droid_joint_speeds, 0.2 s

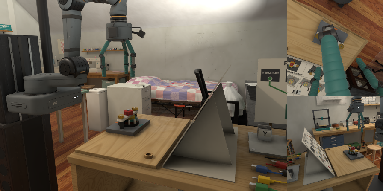R joints -27 31 -4 106 -28 92 79, 453 52 234, 0 0 -100, -94 35 0, 119. Torso joints 728. Base. Camera 891 -716 330, -40 90 -20, 92 40 -2

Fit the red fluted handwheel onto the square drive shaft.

[0.02, 0.01, -0.10, 0.02, 0.01, 0.08, -0.07, 0.00, 0.000, 0.000, 0.000, 0.00]
